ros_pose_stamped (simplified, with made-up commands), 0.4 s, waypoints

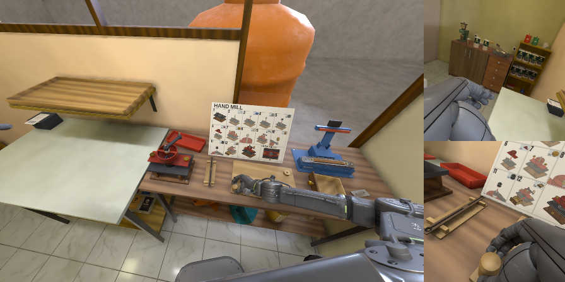R 423 -168 30, 4 50 -87, 100 -8 0, 26, tips 12 18 105, 20 58 105, 5 56 106, -8 34 55, -18 33 50. L 398 420 482, 79 25 -56, 30 -95 0, 81, tips 13 10 103, 18 -89 104, 3 -89 105, -11 -90 102, -24 -88 86. Base. Head -9 46. Camera 132 -12 668, 69 -10 -72, -15 -99 0
right_pose: {position: {x: 0.4231, y: -0.1682, z: 0.0304}, orientation: {x: -0.712, y: -0.653, z: -0.190, w: 0.175}}
right_gripper: {position: 0.0263}
right_thumb: {thumb_x: 0.0124, thumb_y: 0.0185, thumb_z: 0.1046}
right_index: {index_x: 0.0199, index_y: 0.0584, index_z: 0.1052}
right_middle: {middle_x: 0.0049, middle_y: 0.0563, middle_z: 0.1057}
right_ring: {ring_x: -0.0080, ring_y: 0.0340, ring_z: 0.0552}
right_little: {little_x: -0.0179, little_y: 0.0329, little_z: 0.0501}
left_pose: {position: {x: 0.3983, y: 0.4200, z: 0.4817}, orientation: {x: -0.873, y: -0.135, z: -0.464, w: 0.071}}
left_gripper: {position: 0.0806}
left_thumb: {thumb_x: 0.0126, thumb_y: 0.0103, thumb_z: 0.1033}
left_index: {index_x: 0.0178, index_y: -0.0890, index_z: 0.1043}
left_middle: {middle_x: 0.0033, middle_y: -0.0895, middle_z: 0.1053}
left_ring: {ring_x: -0.0106, ring_y: -0.0901, ring_z: 0.1021}
left_little: {little_x: -0.0236, little_y: -0.0879, little_z: 0.0857}
base: {forward: 0.0000, left: 0.0000, turn_left: 0.000}
head: {pan: -0.150, tilt: 0.799}

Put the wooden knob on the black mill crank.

right_pose: {position: {x: 0.4230, y: -0.1682, z: 0.0304}, orientation: {x: -0.712, y: -0.653, z: -0.189, w: 0.176}}
right_gripper: {position: 0.0213}
right_thumb: {thumb_x: 0.0126, thumb_y: 0.0185, thumb_z: 0.1049}
right_index: {index_x: 0.0200, index_y: 0.0505, index_z: 0.1053}
right_middle: {middle_x: 0.0049, middle_y: 0.0545, middle_z: 0.1049}
right_ring: {ring_x: -0.0080, ring_y: 0.0340, ring_z: 0.0549}
right_little: {little_x: -0.0179, little_y: 0.0331, little_z: 0.0499}
left_pose: {position: {x: 0.3982, y: 0.4200, z: 0.4817}, orientation: {x: -0.873, y: -0.135, z: -0.464, w: 0.071}}
base: {forward: 0.0000, left: 0.0001, turn_left: 0.000}
